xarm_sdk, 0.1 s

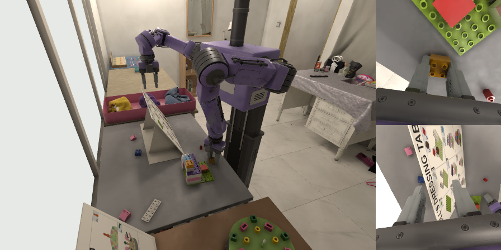R 380 -241 343, 0 0 -100, -97 26 0, 47. L 216 102 20, 0 0 -100, 32 -95 0, 30. Base. Camera 707 629 667, -46 -72 -53, -84 54 0
right.set_servo_cartesian([380.2, -240.8, 342.7, -179.9, 0.0, -104.8])
right.set_gripper_position(429)
left.set_servo_cartesian([215.9, 102.4, 19.9, -179.9, 0.1, 18.4])
left.set_gripper_position(275)
base.move(0.0, 0.0, 0.0)

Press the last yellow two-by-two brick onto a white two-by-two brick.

right.set_servo_cartesian([380.2, -240.9, 342.7, -179.9, 0.0, -104.8])
left.set_servo_cartesian([231.7, 87.3, 53.8, -179.9, 0.1, 20.9])
left.set_gripper_position(186)
